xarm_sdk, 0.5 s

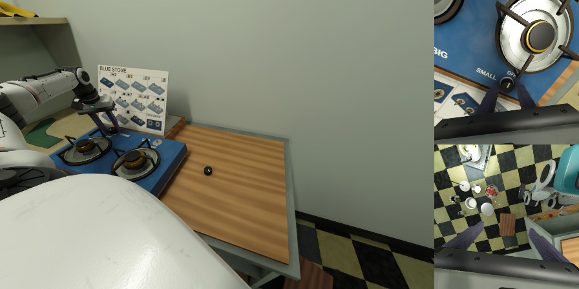R 220 -381 211, 0 0 -100, 0 100 0, 128. L 246 814 108, 8 13 -99, -85 52 0, 44. Base. Head 40 41. Camera 134 54 518, 57 48 -66, 64 -76 0
right.set_servo_cartesian([220.2, -380.7, 210.9, 180.0, 0.0, 180.0])
right.set_gripper_position(850)
left.set_servo_cartesian([246.2, 814.4, 108.3, -179.9, 8.7, -121.4])
left.set_gripper_position(295)
base.move(0.0, 0.0, 0.0)
head.move(40.1, 41.3)

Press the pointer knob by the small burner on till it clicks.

right.set_servo_cartesian([220.3, -380.7, 210.8, 180.0, 0.0, 180.0])
left.set_servo_cartesian([246.8, 816.0, 132.4, -179.9, 5.5, -121.4])
